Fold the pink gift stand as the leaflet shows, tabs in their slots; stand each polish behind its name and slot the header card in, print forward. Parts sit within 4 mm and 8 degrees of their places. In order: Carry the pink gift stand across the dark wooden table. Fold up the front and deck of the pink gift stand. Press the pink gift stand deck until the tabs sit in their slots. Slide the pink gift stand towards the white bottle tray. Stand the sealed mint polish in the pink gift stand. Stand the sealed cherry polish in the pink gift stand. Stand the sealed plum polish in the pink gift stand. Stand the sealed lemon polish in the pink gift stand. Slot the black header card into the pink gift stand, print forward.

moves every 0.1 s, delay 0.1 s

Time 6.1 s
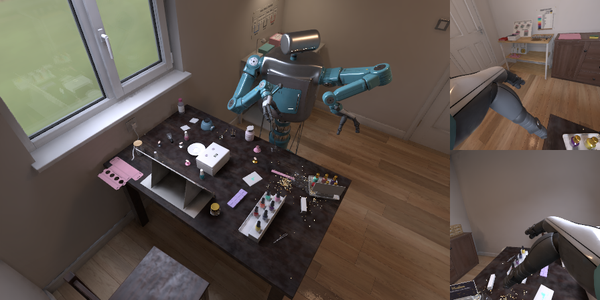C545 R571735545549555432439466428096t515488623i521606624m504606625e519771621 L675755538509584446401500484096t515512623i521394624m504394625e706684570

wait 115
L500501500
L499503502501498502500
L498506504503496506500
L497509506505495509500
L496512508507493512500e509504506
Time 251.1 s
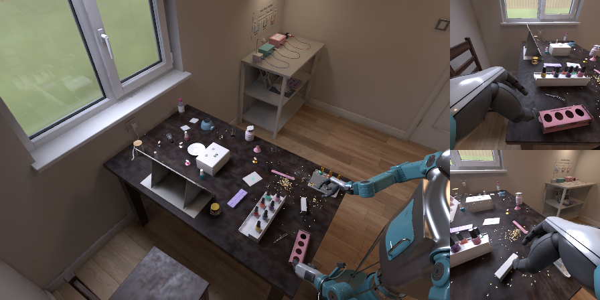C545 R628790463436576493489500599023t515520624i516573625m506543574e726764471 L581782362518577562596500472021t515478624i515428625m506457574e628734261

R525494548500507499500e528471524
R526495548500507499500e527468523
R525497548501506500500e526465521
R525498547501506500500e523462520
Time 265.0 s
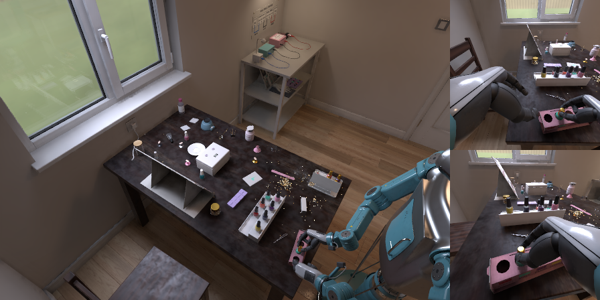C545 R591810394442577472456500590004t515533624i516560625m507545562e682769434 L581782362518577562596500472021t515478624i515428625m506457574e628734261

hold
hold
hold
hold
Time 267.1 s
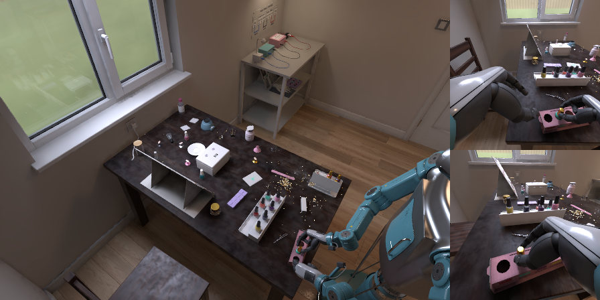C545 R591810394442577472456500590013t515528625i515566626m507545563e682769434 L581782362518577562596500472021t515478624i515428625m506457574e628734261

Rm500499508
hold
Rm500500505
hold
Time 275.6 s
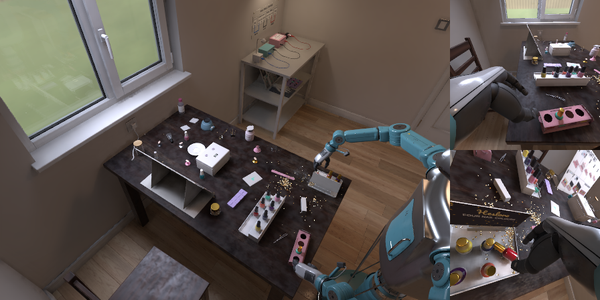C545 R643807514520598502406520474028t515517625i515576626m507544574e716726499 L581782362518577562596500472021t515478624i515428625m506457574e628734261

R501525500500498501500
R501521500
R500519500
R500512500
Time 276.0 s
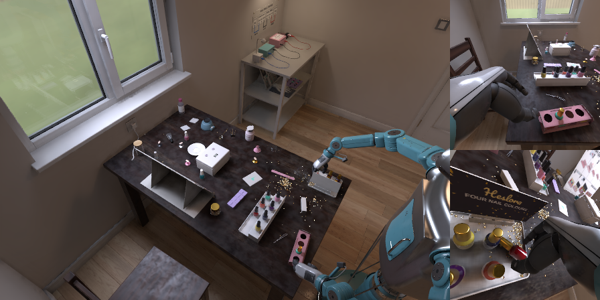C545 R643819513518598502406518469028t515517625i515576626m507544574e713733496 L581782362518577562596500472021t515478624i515428625m506457574e628734261

hold
hold
hold
hold
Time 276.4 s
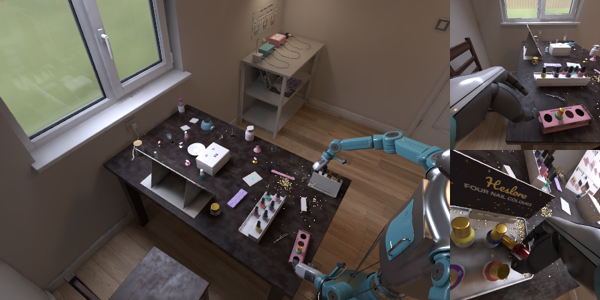C545 R643822513518598502406518470028t515517625i515576626m507544574e712735495 L581782362518577562596500472021t515478624i515428625m506457574e628734261

hold
hold
hold
hold
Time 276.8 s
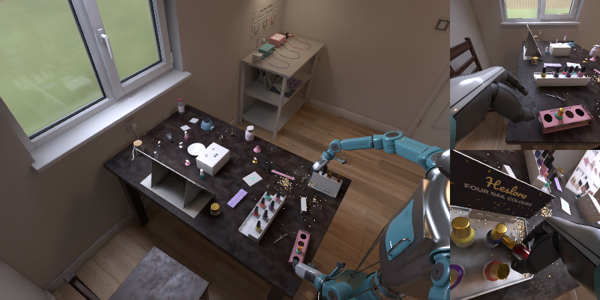C545 R643822513518598502406518470028t515517625i515576626m507544574e712735495 L581782362518577562596500472021t515478624i515428625m506457574e628734261

hold
hold
hold
Rt500505500i500495500
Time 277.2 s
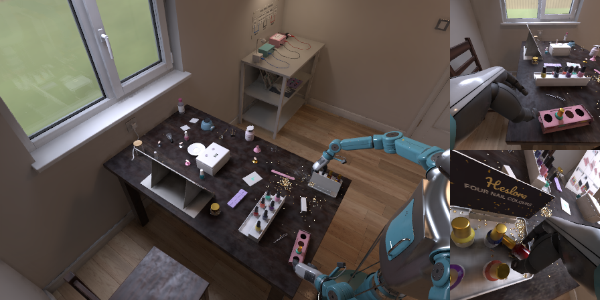C545 R643822513518598502406518470028t515517625i515576626m507544574e712735495 L581782362518577562596500472021t515478624i515428625m506457574e628734261

Rt500506500i500493500
Ri500493500
Rt500505500i500493500
Rt500505500i500493500
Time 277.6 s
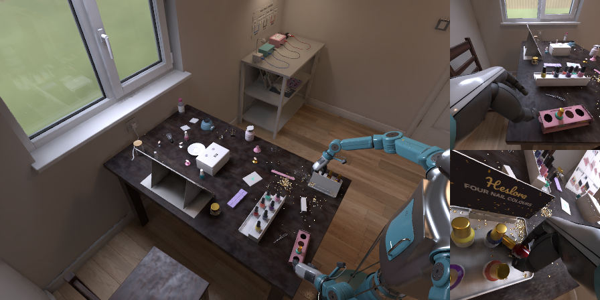C545 R643822513518598502406518470021t515522625i515571626m507544574e712735495 L581782362518577562596500472021t515478624i515428625m506457574e628734261

Ri501493500
Rt500505500i501493500
Rt500502499i501496499
Rt500510498i501490497m500500499
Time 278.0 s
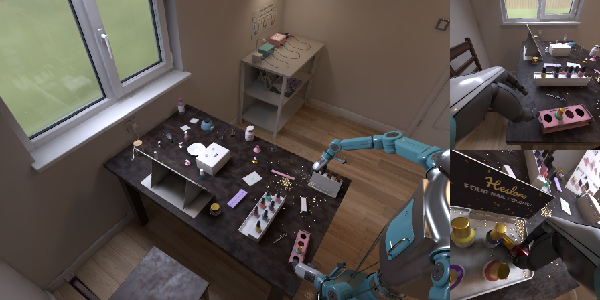C545 R643822513518598502406518470014t515525625i515564626m507544574e712735495 L581782362518577562596500472021t515478624i515428625m506457574e628734261

Rt501517495i502483494m500500497
Rt502521494i503480493
Rm500500497
Rt502521494i503479493m500500497
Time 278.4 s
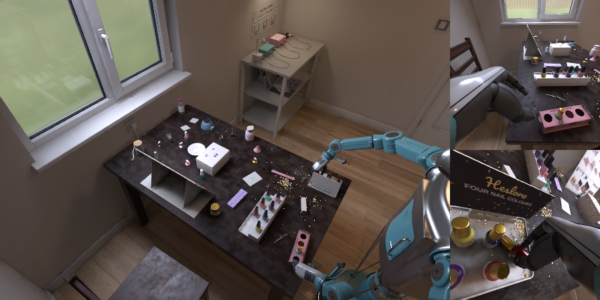C545 R643822513518598502406518470012t515527624i515563626m507544572e712735495 L581782362518577562596500472021t515478624i515428625m506457574e628734261

Rm500500497
Rm500500497
hold
Rm500500497
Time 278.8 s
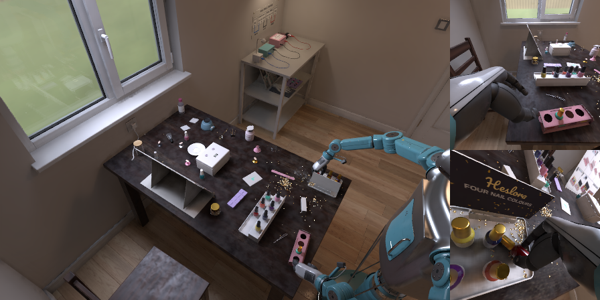C545 R643822513518598502406518470012t515527624i515562626m507544568e712735495 L581782362518577562596500472021t515478624i515428625m506457574e628734261

R500493501
R499481502
R498467503499500500500m500500497e509480508
R498456503498501500500e510476510
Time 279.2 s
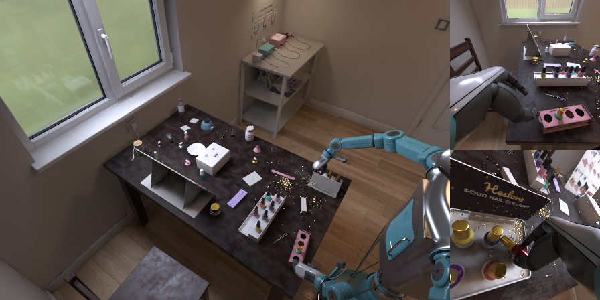C545 R643818514518598502406518470012t515527624i515562626m507544566e713733496 L581782362518577562596500472021t515478624i515428625m506457574e628734261

R497448502496502500500e511476509
R497446499494502500500e510478507
R495447492492502500500
R492451483490503499500
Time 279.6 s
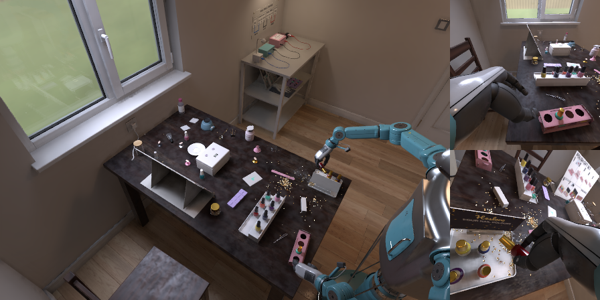C545 R642797514518598497406516471012t515527624i515562626m507544563e717723500 L581782362518577562596500472021t515478624i515428625m506457574e628734261

R487465471486504499500
R483483459484505499500
R481495452483506499500
R481499450482506499500
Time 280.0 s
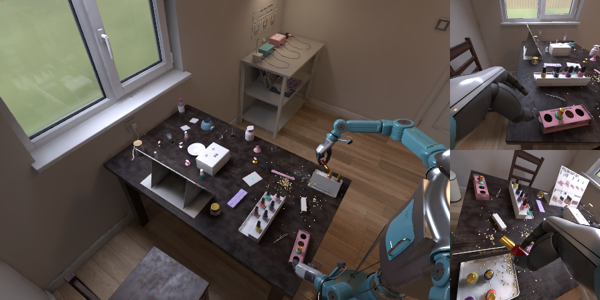C545 R637782502518596478404511474012t515527624i515562626m507544563e717720501 L581782362518577562596500472021t515478624i515428625m506457574e628734261

R481501450482506500500e490510497
R481503450483505500500e488509497
R481503451484505500500e488512496
R482503452485505499500
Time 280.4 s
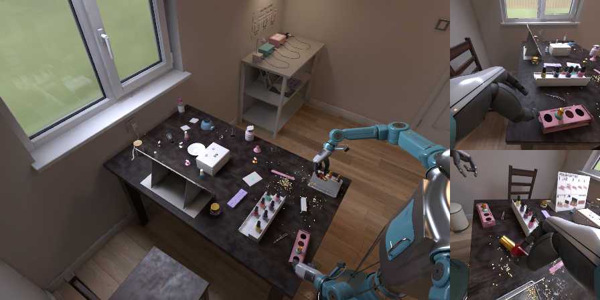C545 R628782479516587453402506480012t515527624i515562626m507544563e713724499 L581782362518577562596500472021t515478624i515428625m506457574e628734261

R483505453486505499500
R483506454486505500500
R483507455486505500500
R483508454487504500500
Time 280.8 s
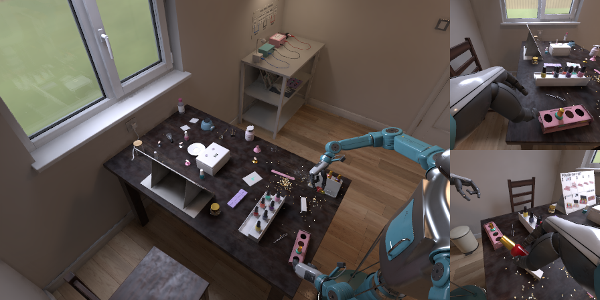C545 R620783458512574434401504486012t515527624i515562626m507544563e708731496 L581782362518577562596500472021t515478624i515428625m506457574e628734261

R483508454487504500500
R483508454487505500500e484519485
R483508455488505500500t503521494m499501499
R483509455488505500500
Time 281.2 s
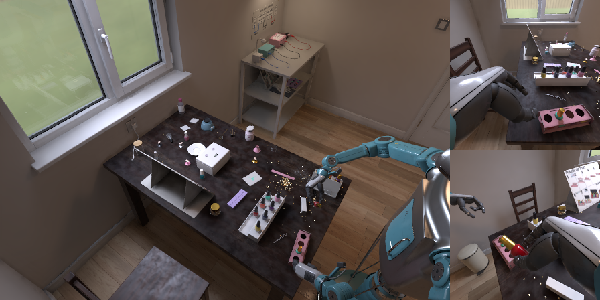C545 R613786438508560420400502491012t515527624i515562626m507544563e701740491 L581782362518577562596500472021t515478624i515428625m506457574e628734261

R484509454487504499500 L503499505502500499500
R484508454487504500500 L506497512504499499500
R483508455488505500500 L509495516505498499500
R483509455488505499500e486524469 L510495518506497499500
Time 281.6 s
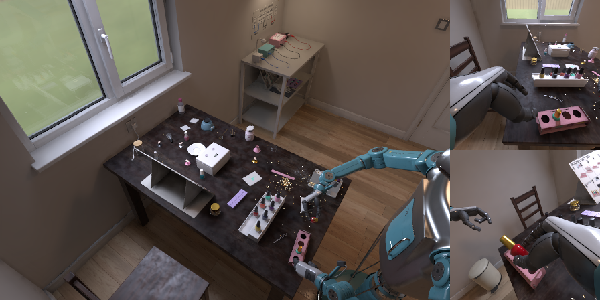C545 R605789417503544410400501497012t515527624i515562626m506545562e694751480 L582781365518575564596500473021t515478624i515428625m506457574e628736262

R483509457488504500500e486522466 L510495518506497498500
R484510461490504500500 L509495518506498498500
R483509466492504500500 L509494518506498499500
R483509472493503500500 L510495518505498499500
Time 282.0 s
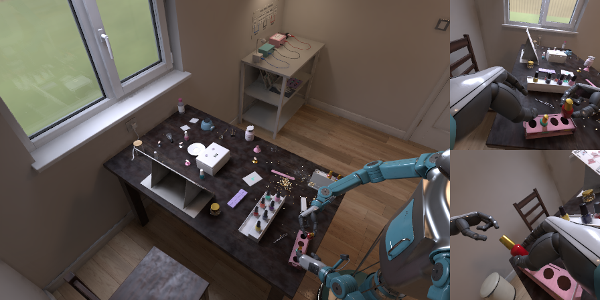C545 R597792399498528404400502503012t515527624i515562626m506545562e688760466 L586779373517569571597500476021t515478624i515428625m506457574e631744266

R488507481495502500500 L507497513504498499500
R494504492 L503499506
hold
R500499500
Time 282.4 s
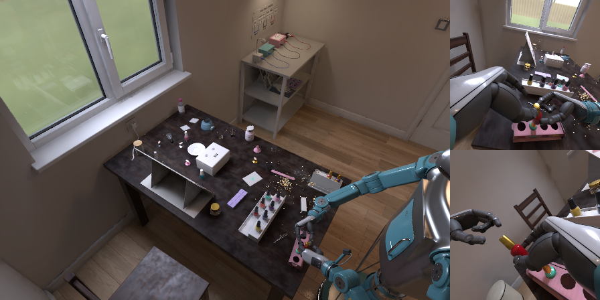C545 R592795390495520402400502506012t515527624i515562626m506545562e684764455 L589777378516564575598500479021t515478624i515428625m506457574e634751269

hold
L500500500
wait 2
L500500499
hold
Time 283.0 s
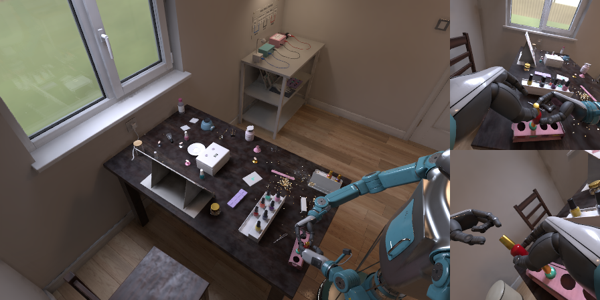C545 R592795390495521402400502506012t515527624i515562626m506545562e684764455 L589777378516564575598500479021t515478624i515428625m506457574e634750269

hold
hold
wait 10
L502506505500500499500
L504513510500500498500
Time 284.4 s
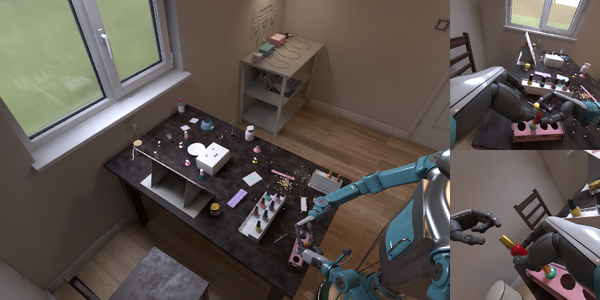C545 R592795390495521402400502506012t515527624i515562626m506545562e684764455 L589777378516564575598500479021t515478624i515428625m506457574e634750269

L504515512500500498500
L502513510
L502511509500500499500
L502508507
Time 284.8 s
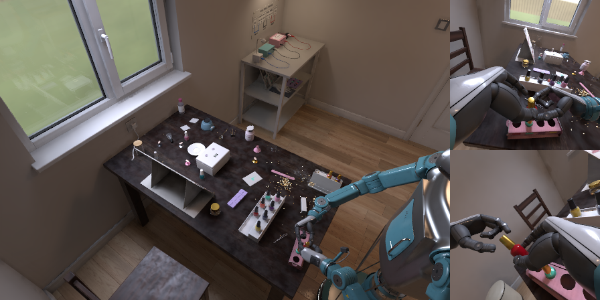C545 R592795390495521402400502506012t515527624i515562626m506545562e684764455 L591783383518564575598497479021t515478624i515428625m506457574e635755274

L501504504
L501502502
hold
hold
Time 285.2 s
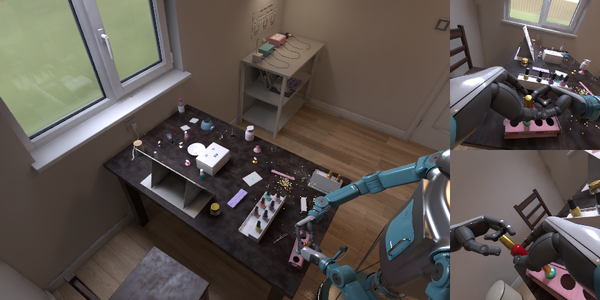C545 R592795390495521402400502506012t515527624i515562626m506545562e684764455 L591785385518564575598497479021t515478624i515428625m506457574e636757276

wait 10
Lt500499500
Lt500496500i500503500
hold
Lt500496500i500503500
Lt500496500i500503500
Li500503500
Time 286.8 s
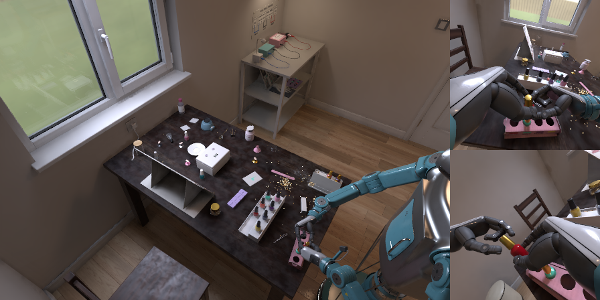C545 R592795390495521402400502506012t515527624i515562626m506545562e684764455 L592785384518564575598497479017t516475624i516430625m506457574e636758276

Lt500497500i500503500
Lt499497500i499503500
Lt499496500i499503500
Li500504500
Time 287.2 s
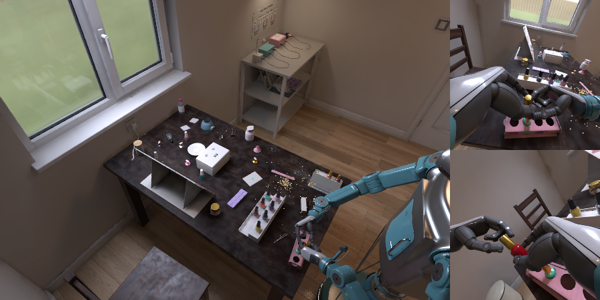C545 R592795390495521402400502506012t515527624i515562626m506545562e684764455 L592785385518564575598497479011t515471624i515434625m506457574e636758276

Lt500496500i500504500
Lt500496500i500504500
Li500504500
Lt501500500i500501500
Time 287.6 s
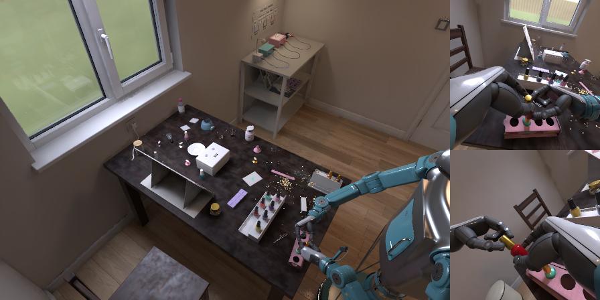C545 R592795390495521402400502506012t515527624i515562626m506545562e684764455 L592785385518564575598497479005t515467624i515437625m506457574e636758276

Lt501496498i501505498m500500499
Lt501490497i502510497m500500497
Lt501487496i502512496
Lm500500497
Lm500500497
Li502512496m500500497
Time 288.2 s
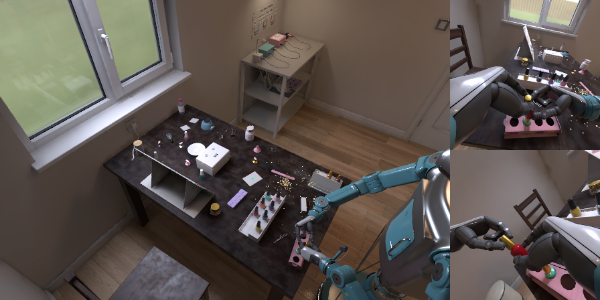C545 R592795390495521402400502506012t515527624i515562626m506545562e684764455 L592785385518564575598497479003t515465624i516438625m506456570e636758276

Lm500500497
Lm500500497
hold
Rt502512497i502489496 Lm500500497
Rt500501500i500499500
Rt500499500i500501500 Lm500500497
Rt500498500i500501500
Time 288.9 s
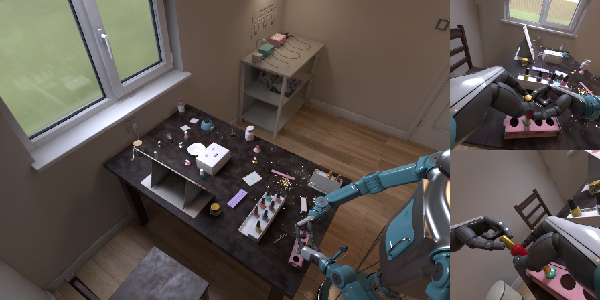C545 R592795390495521402400502506014t515526625i515564626m506545562e684764455 L592785385518564575598497479003t515465624i516439625m507456565e636758276

Rt500498500i500502500
Rt500498500 Lm500499499
Rt500494499i500510499m500500502
Rt500493499i500510499m500499507
Rt500496500m500499505
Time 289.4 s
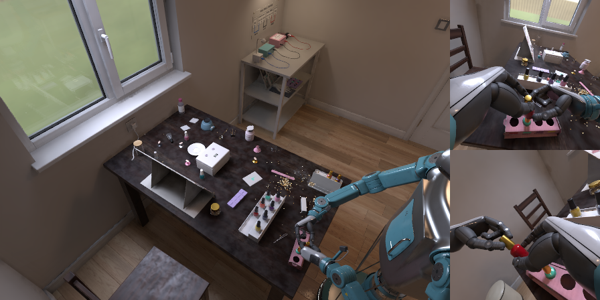C545 R592795390495521402400502506019t515522625i515567626m506545563e684764455 L592785385518564575598497479003t515465624i516439625m507456563e636758276

Rt500499500i500503500m500500506
Rm500500506
Rt500501500
R500498503m500499504
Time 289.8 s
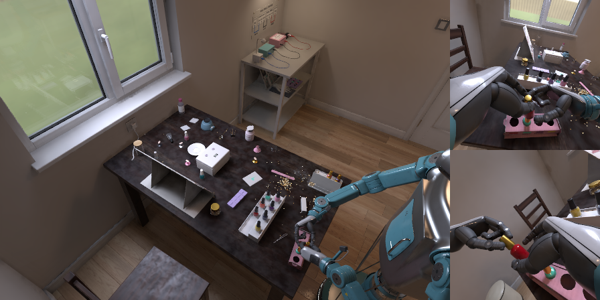C545 R592795390495521402400502506026t515518624i515575625m506544570e684764455 L592785385518564575598497479004t515465624i516439625m507455563e636758276

R500492511m500500502
R501488517
R501486519
R501486518 L497501499497500501500
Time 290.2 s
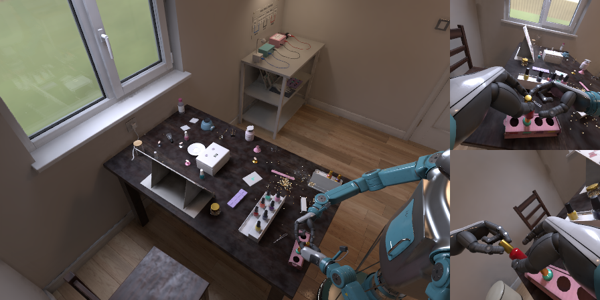C545 R592792394495521402400502506026t515519624i515575625m506544574e685763459 L592785385518564575598497479004t515465624i516439625m507455563e636758276

R501486518 L492503497492500503500
R500489514 L488507497488500505500e486496506
R500495508 L488511497486500505500e486498509
R500498502 L490516498488500504500
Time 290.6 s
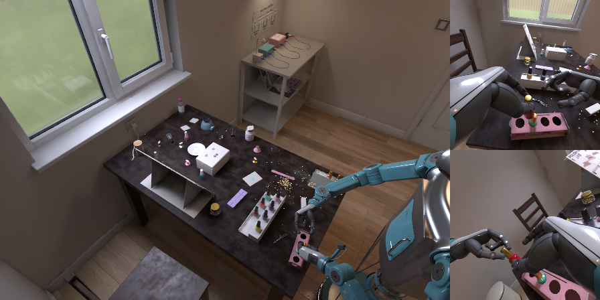C545 R592786402495521402400502506026t515519624i515575625m506544574e687760465 L589787383516572568598499479004t515465624i516439625m507455563e632757277

L495520499492500503500
L498523500495500502500
L500525500497500502500
L500520500498500501500
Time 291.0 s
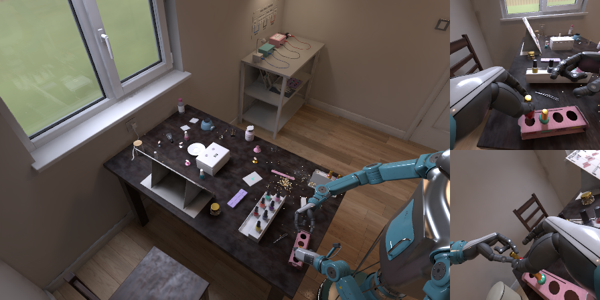C545 R592786402495521402400502506026t515519624i515575625m506544574e687760465 L586795382512581558598500479004t515465624i516439625m507455563e631759281

L501511500
hold
hold
hold
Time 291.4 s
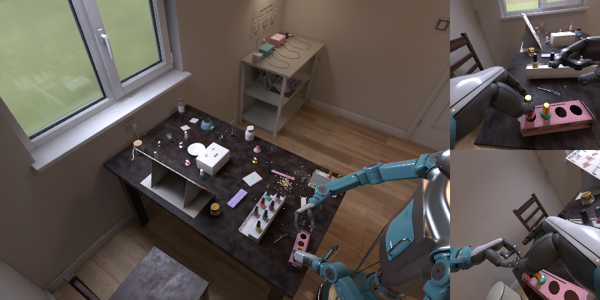C545 R592786402495521402400502506026t515519624i515575625m506544574e687760465 L586801383511582556598501479004t515465624i516439625m507455563e633760282

hold
Lt502488496
hold
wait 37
L499503501
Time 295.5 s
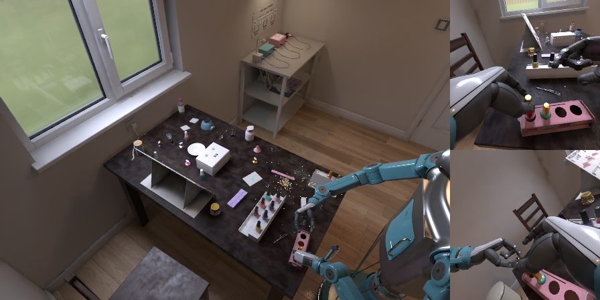C545 R592786402495521402400502506026t515519624i515575625m506544574e687760465 L586801383511582556598501479003t516465624i516439625m507455563e633760282

L499507501
L499509501
L500510500
L500512500
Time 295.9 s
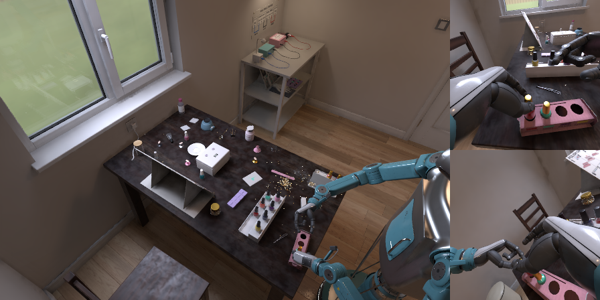C545 R592786402495521402400502506026t515519624i515575625m506544574e687760465 L585804383511582556598501479003t516465624i516439625m507455563e633761283

L500514500
L500515499
L500514499
L500509500
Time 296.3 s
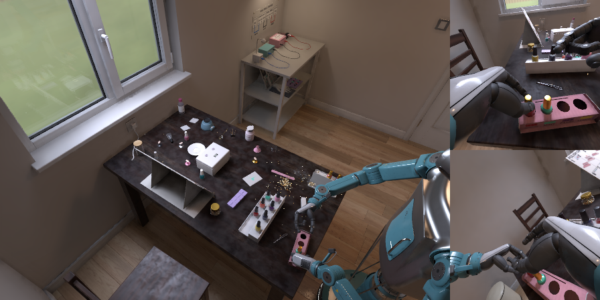C545 R592786402495521402400502506026t515519624i515575625m506544574e687760465 L585810383511582556598501479003t516465624i516439625m507455563e635763284

hold
hold
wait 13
R501497499499500500500
R501493497498499501500
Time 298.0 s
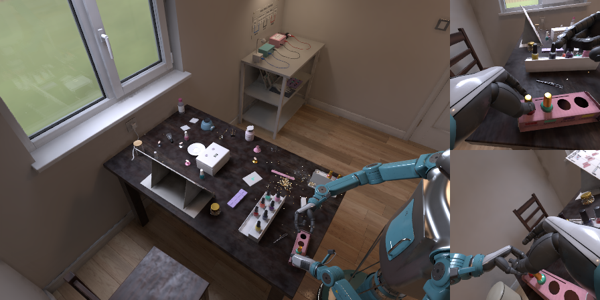C545 R592786402495521402400502506026t515519624i515575625m506544574e687760465 L585811383511582556598501479003t516465624i516439625m507455563e636763285

R502489496497499502500e504504497
R503485496496500503500e508508494
R504481497496501504500e511511492
R504478500496501505500e513512490
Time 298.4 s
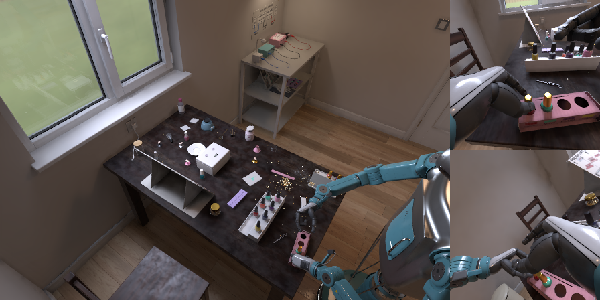C545 R593781401495517402400500505026t515519624i515575625m506544574e688762464 L585811383511582556598501479003t516465624i516439625m507455563e636763285

R505477505496502505500e515513488
R506477511496504505500e518514486
R507478518497506505500e521515485
R508481526498509505500e524515483
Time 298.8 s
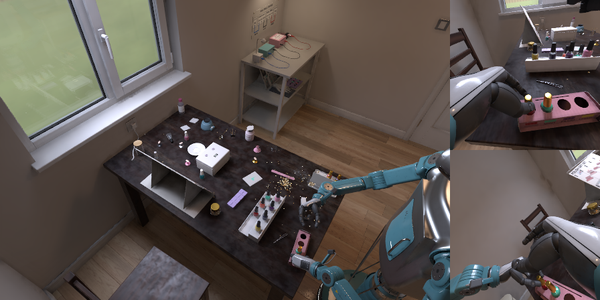C545 R595771403490511401401493509026t515519624i515575625m506544574e695767459 L585811383511582556598501479003t516465624i516439625m507455563e636763285

R510486535500511503500e526514482
R513492543502514501500e528513481
R516499551504516499500e530512480
R521505558506519496500e531510480
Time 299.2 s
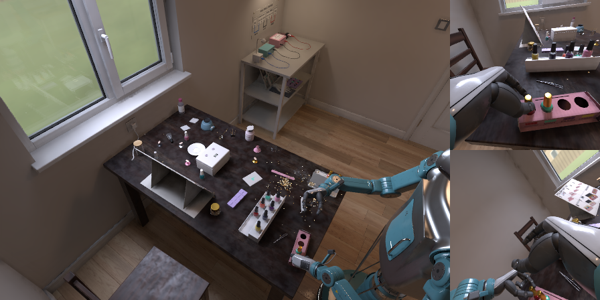C545 R599765418474510404404488525026t515519624i515575625m506544574e706773452 L585811383511582556598501479003t516465624i516439625m507455563e636763285

R527511563507521493500e533508479
R535516567507523490500e534505479
R543520570508524488500e535503479
R550522570509525485500e534501480
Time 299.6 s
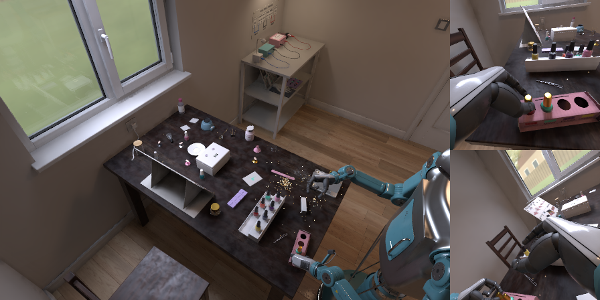C545 R610770445448523418415493552026t515519624i515575625m506544574e720776443 L585811383511582556598501479003t516465624i516439625m507455563e636763285

R557522567509526484500e533499480
R563520563509526483500e532496481
R566517557509524483500e530494482
R567513550508523483500e527494484
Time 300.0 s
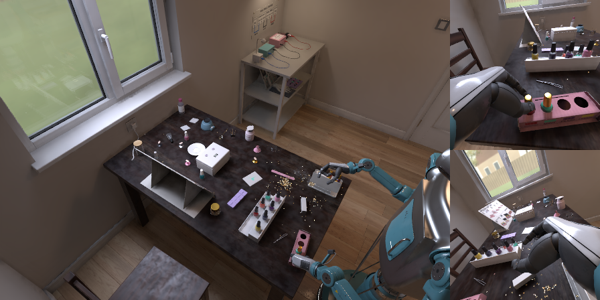C545 R634780475430547447440502580026t515519624i515575625m506544574e735776435 L585811383511582556598501479003t516465624i516439625m507455563e636763285

R565509542507521484500e524494485
R559505535507519486500
R552501527506516488500
R542499520504513490500 Lt502489497
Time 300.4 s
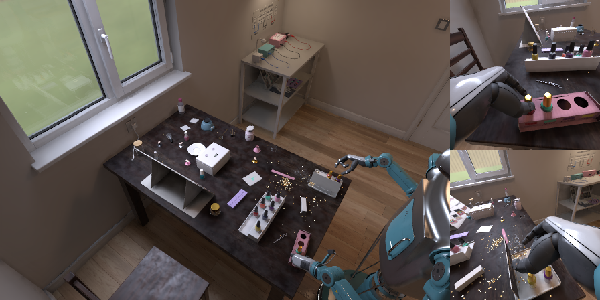C545 R662785495431568476469502595026t515519624i515575625m506544574e746773428 L585811383511582556598501479003t516465624i516439625m507455563e636763285

R531499514503509492500
R518499508503505495500
R508500503501502498500
R501500500500501500500
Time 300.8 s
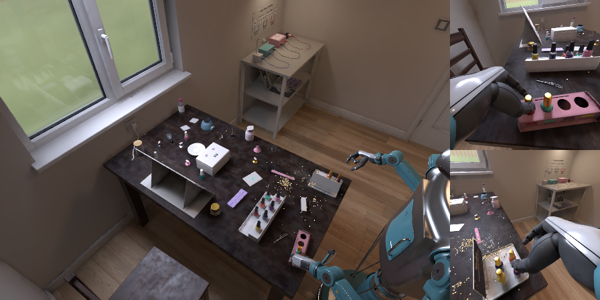C545 R677785502437577489484500599026t515519624i515575625m506544574e750771426 L585811383511582556598501479004t516465624i516439625m507455563e636763285

R499500500
hold
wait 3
R499500499
hold
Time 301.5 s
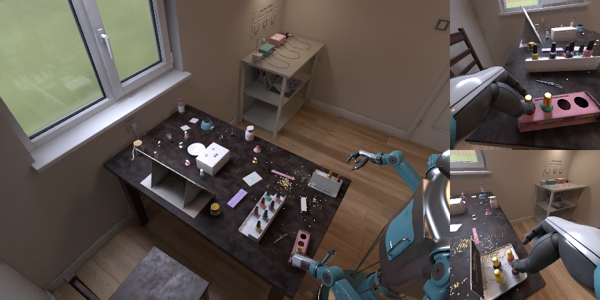C545 R677785502436577490485500599026t515519624i515575625m506544574e750771425 L585811383511582556598501479004t516465624i516439625m507455563e636763285

hold
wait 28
Lt500488496i501511497
hold
hold
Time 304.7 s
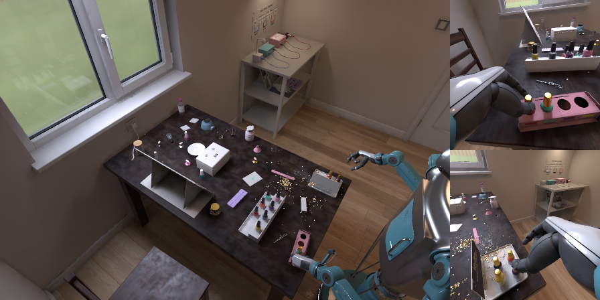C545 R677785502436577490485500599026t515519624i515575625m506544574e750771425 L585811383511582556598501479003t516465624i516439625m507455563e636763285

hold
hold
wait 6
R500519503e512494503 Lt500493498i501508498
R500537506t500505499i500495499m500500499e522488509 Lt500498500i500502500
